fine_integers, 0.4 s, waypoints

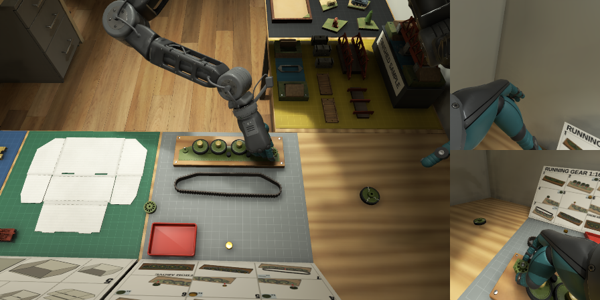R 498 -62 36, -4 42 -91, 100 9 0, 16, tips 16 25 124, 15 67 125, 6 45 63, -10 43 56. L 751 165 371, 59 -51 -63, -73 -67 -15, 96, tips 15 12 123, 21 -106 124, 4 -106 125, -13 -107 122. Base. Camera 926 -165 748, -52 -3 -86, -2 100 -2
49771,-6157,3570,-18794,-20596,-4164,1627,1598,2477,12423,1540,6716,12485,633,4493,6267,-1038,4269,5566,75051,16457,37088,23895,-11533,12190,9600,1503,1197,12309,2110,-10564,12424,398,-10617,12530,-1256,-10692,12153,0,0,0

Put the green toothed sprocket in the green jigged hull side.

49771,-6157,3370,-18860,-20568,-4040,2340,1593,1954,12427,1601,7295,12498,636,4497,6261,-1036,4272,5558,74962,16457,37027,23892,-11534,12195,9600,1501,1195,12310,2110,-10562,12425,398,-10616,12531,-1257,-10691,12154,-9,1,0
